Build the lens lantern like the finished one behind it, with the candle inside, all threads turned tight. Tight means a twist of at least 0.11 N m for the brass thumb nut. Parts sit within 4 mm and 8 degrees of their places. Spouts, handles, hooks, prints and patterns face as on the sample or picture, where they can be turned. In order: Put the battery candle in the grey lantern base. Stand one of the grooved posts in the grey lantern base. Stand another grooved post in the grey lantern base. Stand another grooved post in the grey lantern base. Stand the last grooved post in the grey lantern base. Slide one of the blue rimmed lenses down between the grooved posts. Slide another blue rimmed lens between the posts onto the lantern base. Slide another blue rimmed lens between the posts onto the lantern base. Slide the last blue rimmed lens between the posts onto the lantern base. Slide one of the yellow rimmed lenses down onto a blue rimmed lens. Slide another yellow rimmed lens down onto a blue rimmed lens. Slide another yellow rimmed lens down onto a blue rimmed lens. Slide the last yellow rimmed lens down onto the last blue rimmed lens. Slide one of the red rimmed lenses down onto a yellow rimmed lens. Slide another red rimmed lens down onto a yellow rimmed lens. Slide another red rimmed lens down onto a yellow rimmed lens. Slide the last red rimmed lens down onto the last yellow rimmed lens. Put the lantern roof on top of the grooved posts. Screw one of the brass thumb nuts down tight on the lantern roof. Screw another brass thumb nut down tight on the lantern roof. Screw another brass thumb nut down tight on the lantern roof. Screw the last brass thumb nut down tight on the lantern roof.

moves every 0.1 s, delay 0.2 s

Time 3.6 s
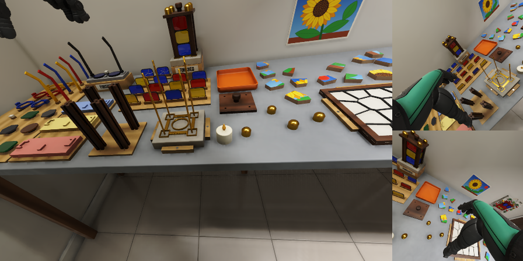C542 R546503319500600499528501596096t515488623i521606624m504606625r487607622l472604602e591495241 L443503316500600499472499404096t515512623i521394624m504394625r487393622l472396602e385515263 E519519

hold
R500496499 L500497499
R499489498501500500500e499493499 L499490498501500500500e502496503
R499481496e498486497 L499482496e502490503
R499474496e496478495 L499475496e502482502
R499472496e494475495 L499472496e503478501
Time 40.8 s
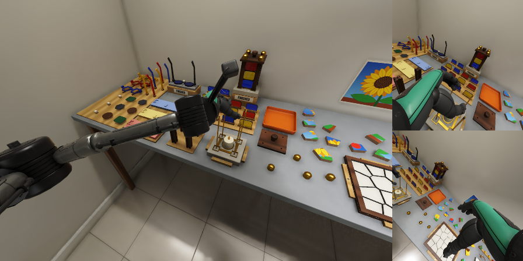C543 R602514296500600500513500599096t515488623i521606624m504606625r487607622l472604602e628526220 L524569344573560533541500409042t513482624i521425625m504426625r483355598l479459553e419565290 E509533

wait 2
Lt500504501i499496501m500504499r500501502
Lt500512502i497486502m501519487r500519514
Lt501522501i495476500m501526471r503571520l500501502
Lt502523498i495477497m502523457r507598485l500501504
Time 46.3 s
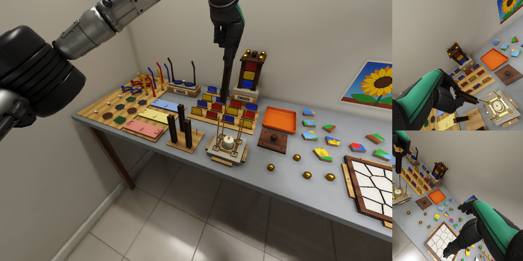C543 R602514296500600500513500599096t515488623i521606624m504606625r487607622l472604602e628526220 L522539355496600497460496408004t515467624i516440625m506455562r490458556l478458551e443524300 E509533

L501503500
hold
hold
hold
L499502499501498499500
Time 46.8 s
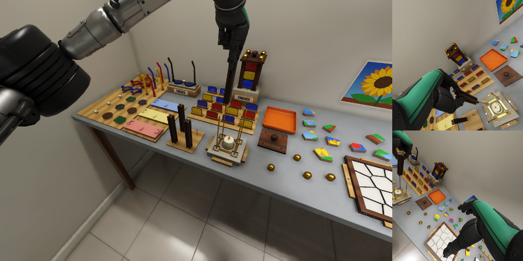C543 R602514296500600500513500599096t515488623i521606624m504606625r487607622l472604602e628526220 L523541355496600497461496408004t515467624i516440625m506455562r490458556l478458551e443524300 E509533

L499504499501497499500t503482494r500499500
L499506499501497499500
L500505499
L500506500500499500500
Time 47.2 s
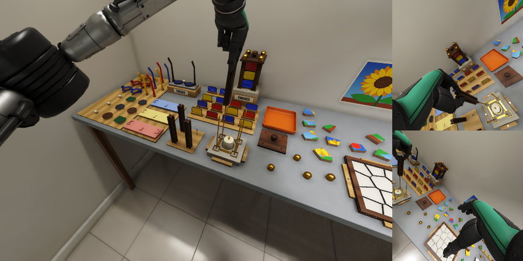C543 R602514296500600500513500599096t515488623i521606624m504606625r487607622l472604602e628526220 L523543355497600499464498407004t515467624i516440625m506455562r490457556l478458551e442525300 E509533

L501506500
L501507500
L501507500
hold
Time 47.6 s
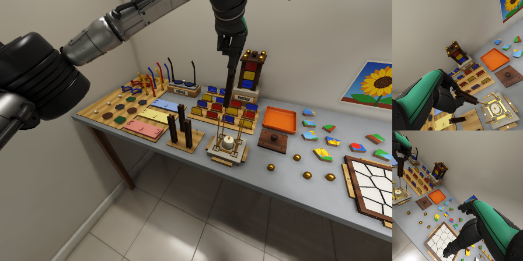C543 R602514296500600500513500599096t515488623i521606624m504606625r487607622l472604602e628526220 L523545355497600498464497407004t515467624i516440625m506455562r490457556l478458551e442527300 E509533

hold
hold
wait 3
L498506499501501498500
L496514497502501497500
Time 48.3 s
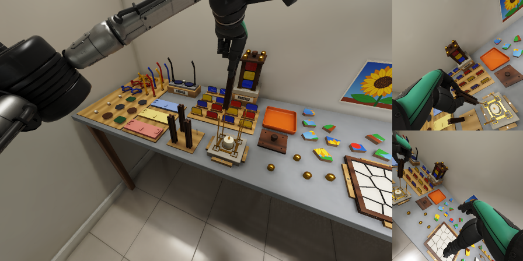C543 R602514296500600500513500599096t515488623i521606624m504606625r487607622l472604602e628526220 L523546355497600498464497407004t515466624i516440625m506455562r490457556l478458551e442527300 E509533

L494522497502501496500
L495526498501501497500
L497533499501501498500
L499538500
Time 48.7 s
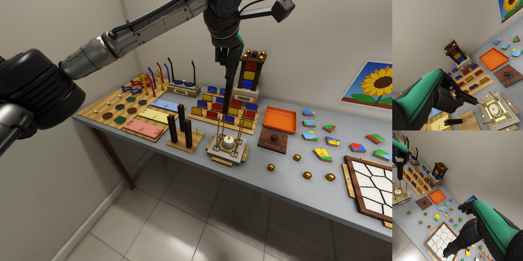C543 R602514296500600500513500599096t515488623i521606624m504606625r487607622l472604602e628526220 L521554354501600501463501407004t515466624i516440625m506455562r490457556l478458551e436533300 E509533

L500542500500500499500e492518499
L499541500e492517498
L499536499e494515498
L500528499
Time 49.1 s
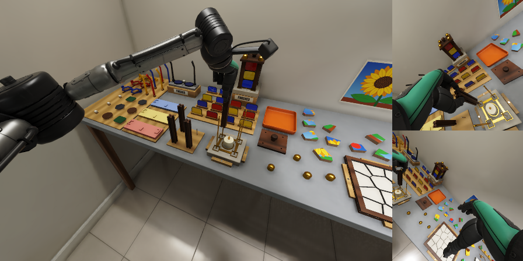C543 R602514296500600500513500599096t515488623i521606624m504606625r487607622l472604602e628526220 L521570355503600501463502407004t515466624i516440625m506455562r490457556l478458551e433541300 E509533

L500519500
L500513500
L500506500
hold
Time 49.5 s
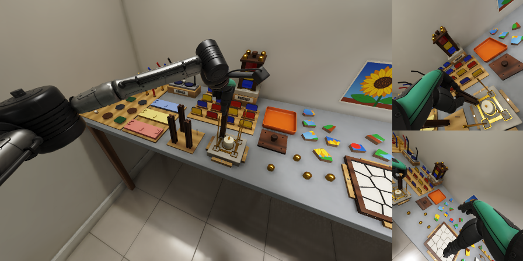C543 R602514296500600500513500599096t515488623i521606624m504606625r487607622l472604602e628526220 L521580355503600501463502407004t515466624i516440625m506455562r490457556l478458551e432545299 E509533

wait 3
Lt502491497i501509497
Lt501500500i500501500
Lt500501500i500499500
Lt500501500i500498500
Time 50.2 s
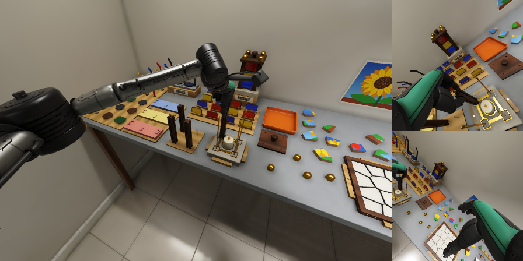C543 R602514296500600500513500599096t515488623i521606624m504606625r487607622l472604602e628526220 L521580355503600501463502407005t516467624i516440625m506455562r490457556l478458551e432545299 E509533

Lt500502500i500498500
Lt500502500i500498500
Lt500509500i500492500m500501504r500502503l500501503
Li499492500m500501506r500503504
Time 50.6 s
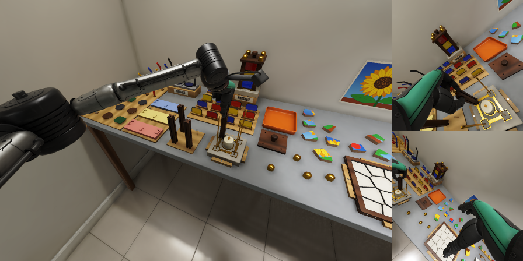C543 R602514296500600500513500599096t515488623i521606624m504606625r487607622l472604602e628526220 L521580355503600502463502407009t516470624i516437625m506455562r490457556l478458551e432545299 E509533

Lm500500506r500502506l501502506
Li499497500m500500506l500501503
Lt500501500m500500505
Lm500500502r500500502l500500502
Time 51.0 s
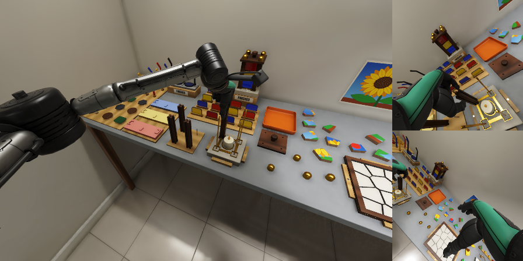C543 R602514296500600500513500599096t515488623i521606624m504606625r487607622l472604602e628526220 L521580355503600502463502407021t515478624i515428625m506456569r490460562l478460556e432545299 E509533

Lm500500502r500500502
Lm500500502r500500502
L500494500t500501500r500500502l501500502
L500484500
L499475500m500500501
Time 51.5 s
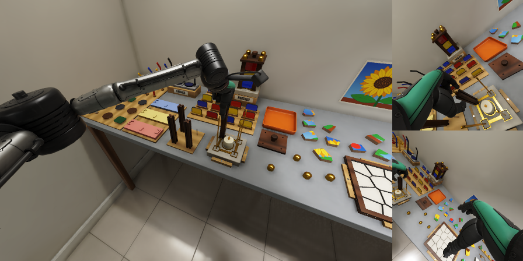C543 R602514296500600500513500599096t515488623i521606624m504606625r487607622l472604602e628526220 L521580355503600501463502407021t515478624i515428625m506456573r490460565l478461558e432545299 E509533

L497473499
L488479497
L475492494
L460500491499501501500e462500490
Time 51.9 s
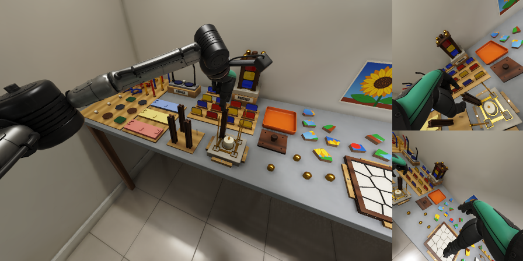C543 R602514296500600500513500599096t515488623i521606624m504606625r487607622l472604602e628526220 L519570354503600502463502407022t515479624i515428625m506456574r490460566l479461559e431541300 E509533

L448505487e454501485
L444506486498501502500e450502480
L448508487498501502500e455504478
L461513490
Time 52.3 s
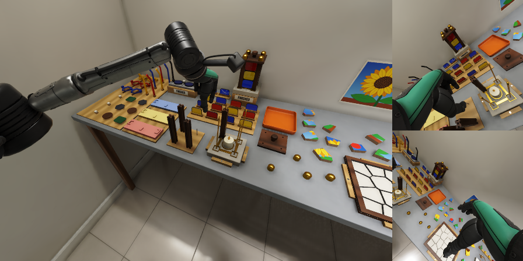C543 R602514296500600500513500599096t515488623i521606624m504606625r487607622l472604602e628526220 L501571349501600501462501408022t515479624i515428625m506456574r490460566l479461559e414542293 E509533

L477519494499501501500
L491518497
L497510499
hold
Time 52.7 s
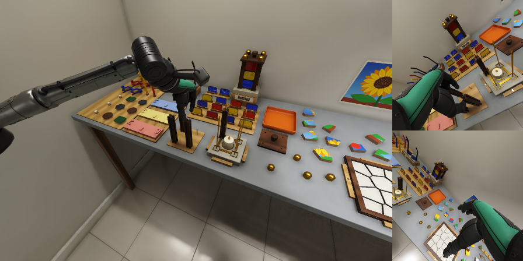C543 R602514296500600500513500599096t515488623i521606624m504606625r487607622l472604602e628526220 L490577346500600500461500408022t515479624i515428625m506456574r490460566l479461559e404545287 E509533

hold
hold
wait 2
L501506499t500495500i500505500
L501512499t500490500i501511500
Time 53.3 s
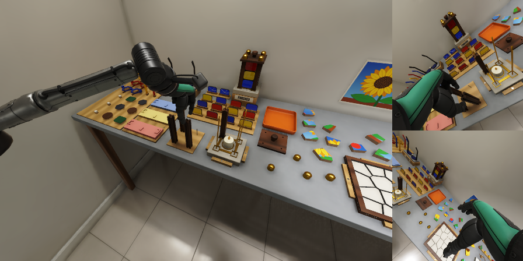C543 R602514296500600500513500599096t515488623i521606624m504606625r487607622l472604602e628526220 L489578346500600499461499408022t515479624i515428625m506456574r490460566l479461559e404545287 E509533

L500516499t500489500i501512500
L500515499t499490500i500508500
L500509499t500497500i500505500
L500503500i500504499
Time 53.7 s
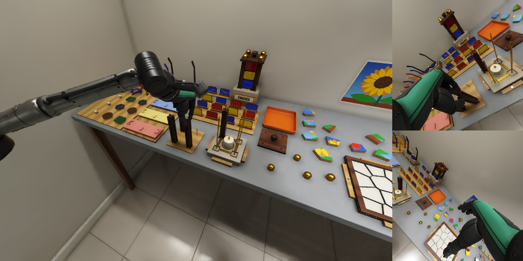C543 R602514296500600500513500599096t515488623i521606624m504606625r487607622l472604602e628526220 L490584346500600499461499408006t515468624i516438626m506456574r490460566l479461559e403547287 E509533

Lt501493497i502512496m500500498r500500498l500500498
Lt502484494i503517493m500500497r500500497
Lt502482493i503517493m500500497l501500497
L500498500t502481493i503518493m500500497r500500497
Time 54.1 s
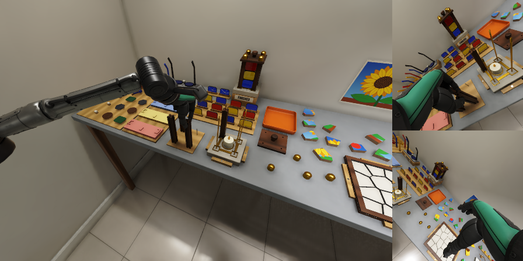C543 R602514296500600500513500599096t515488623i521606624m504606625r487607622l472604602e628526220 L490585346500600499461499408005t515468624i516441625m506456572r490460564l479460558e403547286 E509533

L500488500t502481494m500500497r500500497l501500498
L500476500m500500497r500500497l500500498
L500465500m500500497r500500497l500500498
L502461500e505483505
L512464500m500500497r500499497l500499498e513483510
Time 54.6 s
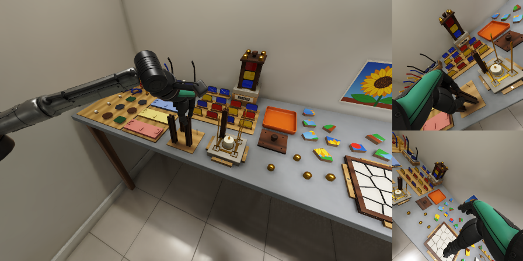C543 R602514296500600500513500599096t515488623i521606624m504606625r487607622l472604602e628526220 L490577346500600499461500408004t515468624i516441625m507456568r490460560l479460554e404545287 E509533

L524470501500500501500e523485515
L539471501m500500497l500499498e536486520
L549467502500500501500e546481521
L555465501499500502500m500499498r499499499l500499499
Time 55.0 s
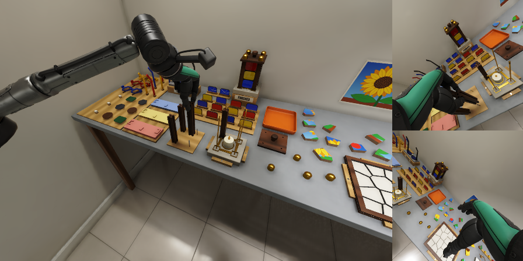C543 R602514296500600500513500599096t515488623i521606624m504606625r487607622l472604602e628526220 L498563346499600499461499408004t515468624i516441625m507456565r490459557l479459552e413538293 E509533

L555464501
L555464501500501501500
L553464501500501501500r500498499
L548468501500500501500
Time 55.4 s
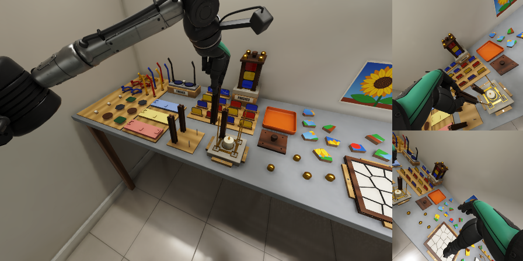C543 R602514296500600500513500599096t515488623i521606624m504606625r487607622l472604602e628526220 L520549347497600498460497408005t515468624i516441625m507455563r490458556l478458551e435529300 E509533

L540475501
L526491500
L513503500501500500500
L503507501
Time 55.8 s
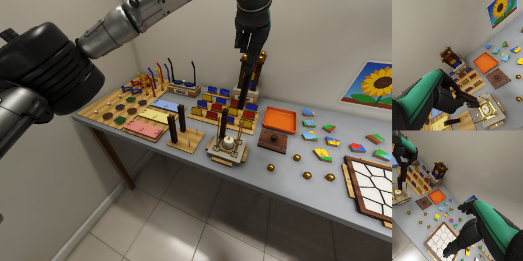C543 R602514296500600500513500599096t515488623i521606624m504606625r487607622l472604602e628526220 L537540348496600497460495409005t515468624i516441625m507455563r490457556l478458551e454522299 E509533

hold
hold
hold
hold
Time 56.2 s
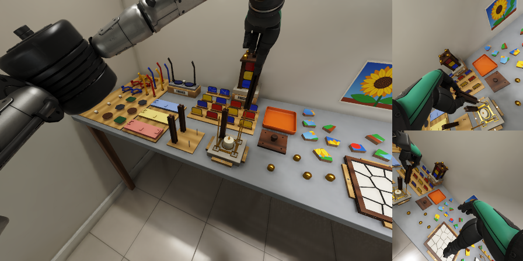C543 R602514296500600500513500599096t515488623i521606624m504606625r487607622l472604602e628526220 L538542348496600497460496409005t515468624i516441625m507455563r490457556l478458551e455523299 E509533

hold
hold
L500502500e499497500
L500504500
L500505500
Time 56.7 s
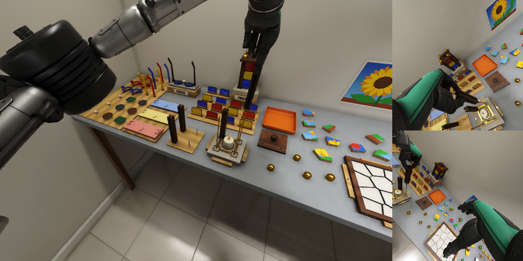C543 R602514296500600500513500599096t515488623i521606624m504606625r487607622l472604602e628526220 L538542348496600497460496409005t515468624i516441625m507455563r490457556l478458551e455523299 E509533

L500505500
L500506501
L501506501
L501507500
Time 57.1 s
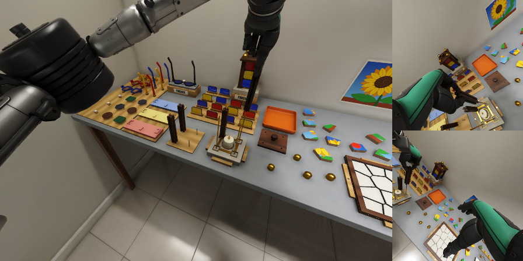C543 R602513296500600500513500599096t515488623i521606624m504606625r487607622l472604602e628526220 L538543348496600497460496409005t515468624i516441625m507455563r490457556l478458551e454523299 E509533

L501506500
L500504500
hold
hold
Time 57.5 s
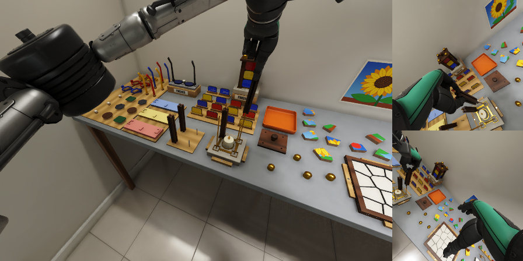C543 R602514296500600500513500599096t515488623i521606624m504606625r487607622l472604602e628526220 L538546348496600497460496408005t515467624i516441625m507455563r490457556l478458551e454524300 E509533

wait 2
L497506499500500498500
L495513498501499496500
L494521498501499495500
L495526498501499496500
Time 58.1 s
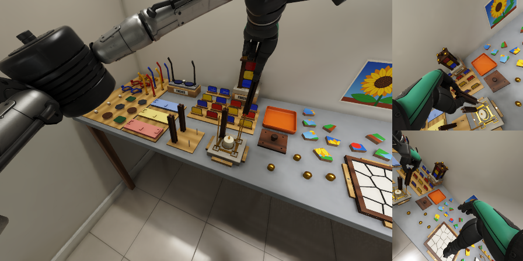C543 R602514296500600500513500599096t515488623i521606624m504606625r487607622l472604602e628526220 L538548348497600498460497408005t515468624i516441625m507455563r490457556l478458551e451527300 E509533

L497533499
L499538500
L500541500e492518500
L500541499e493517500
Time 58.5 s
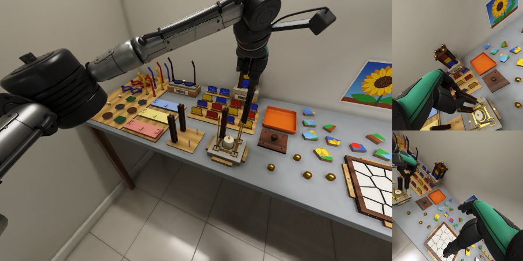C543 R602514296500600500513500599096t515488623i521606624m504606625r487607622l472604602e628526220 L536561348502600499461500408005t515468624i516441625m507455563r490457556l478458551e446534301 E509533

L499536499e493515499
L499530499
L500519500501500499500
L500513500
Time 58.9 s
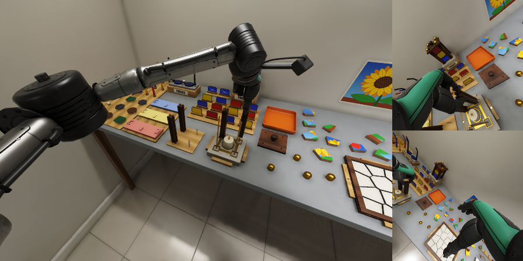C543 R602514296500600500513500599096t515488623i521606624m504606625r487607622l472604602e628526220 L536575348502600499461500408005t515467624i516441625m507455563r490457556l478458551e444541301 E509533

L500506500
hold
hold
hold
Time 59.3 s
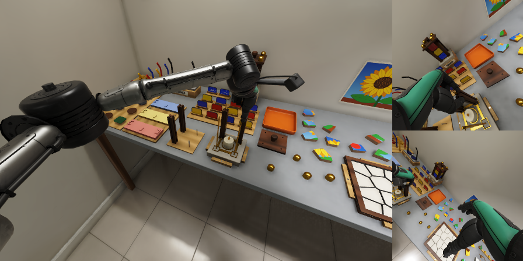C543 R602514296500600500513500599096t515488623i521606624m504606625r487607622l472604602e628526220 L536580348503600500461501408006t515468624i516440625m507455563r490457556l478458551e444543301 E509533

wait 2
Lt501486495i502514495
Lt501495499i501505499
Lt500501500i500499500
Lt500501500i500499500
Lt500502500i500499500
Lt500502500i500498500
Lt500506500i499494500m500500502r500501501l500501501
Lt500509500i499490500m500499504r500501502l500500503
Lt500507500m500501505r500502506l500501503
Li500495500m499502507r500501504l501502506
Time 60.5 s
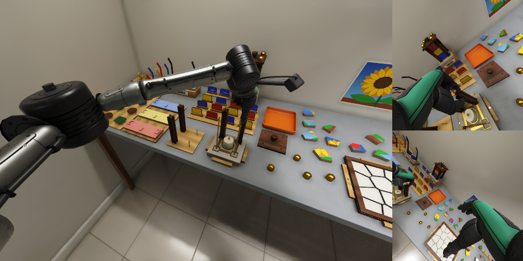C543 R602514296500600500513500599096t515488623i521606624m504606625r487607622l472604602e628526220 L536580348503600500461501408016t515475624i515433626m507454565r490458557l478459552e444543301 E509533

Lr500503504
Lm500501504r500502504l500500503
Lm500500502l500500502
Lm500500502
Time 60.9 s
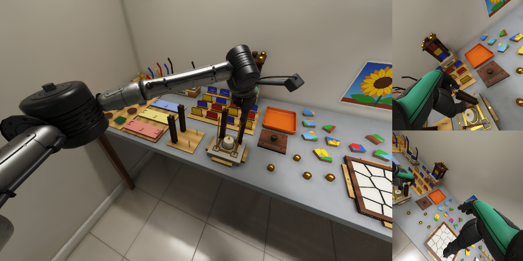C543 R602514296500600500513500599096t515488623i521606624m504606625r487607622l472604602e628526220 L536580348503600500461501408021t515479624i515428626m506457572r490461563l479461558e444543301 E509533

L500498500r500499501
L500489500r500499501
L500479500r500499501
L498474500
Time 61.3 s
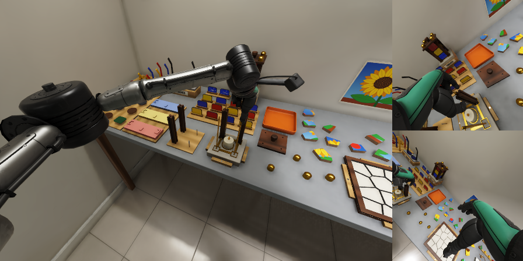C543 R602514296500600500513500599096t515488623i521606624m504606625r487607622l472604602e628526220 L536578348503600500462501408022t515479624i515428626m506457574r490460565l478461559e444542301 E509533

L495476502
L484486507
L471496512e477497499
L457504517499500501500
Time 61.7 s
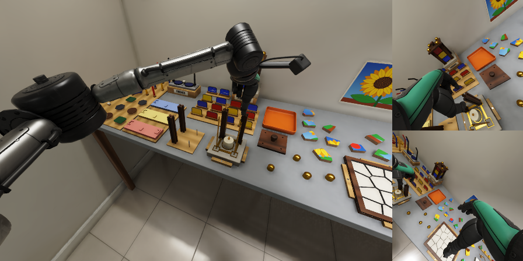C543 R602514296500600500513500599096t515488623i521606624m504606625r487607622l472604602e628526220 L534570349503600500461501408022t515479624i515428626m506457574r490460566l478461559e442539301 E509533

L448505520
L443506522
L443505523500501501500
L443505523e463503488
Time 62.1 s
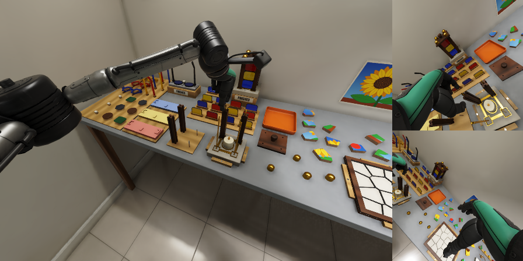C543 R602514296500600500513500599096t515488623i521606624m504606625r487607622l472604602e628526220 L511572358502600499461500408022t515479624i515428626m506457574r490460566l478461559e427541299 E509533

L444506523500500501500e466501487
L447506521
L453506518
L467508513
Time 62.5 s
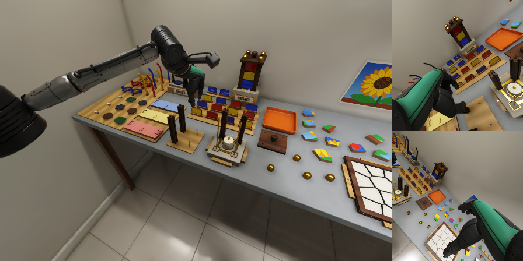C543 R602514296500600500513500599096t515488623i521606624m504606625r487607622l472604602e628526220 L489575366501600499461500408022t515479624i515428626m506457574r490460566l478461559e414542293 E509533

L481512507500500501500
L493510503
hold
hold
